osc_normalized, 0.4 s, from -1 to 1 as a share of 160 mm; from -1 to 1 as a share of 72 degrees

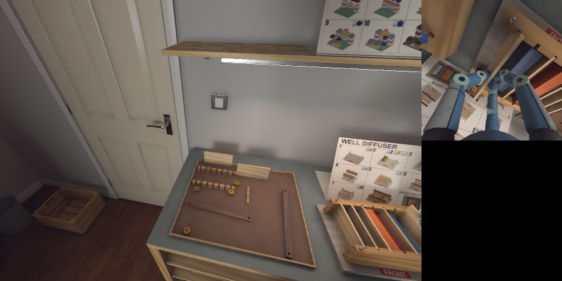R 492 -431 994, 15 -6 -99, -8 99 -7, 3, tips 0 -11 147, 7 6 146, -6 6 146. Base. Camera 55 229 1574, 78 18 -60, 22 -98 0

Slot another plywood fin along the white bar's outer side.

[0.000, -0.002, -0.169, 0.000, 0.000, 0.000, 1.00, 0.000, 0.000, 0.000, 0.000, 0.000, 0.000, 0.000, 0.000, 0.000, 0.000, 0.000, 0.000]
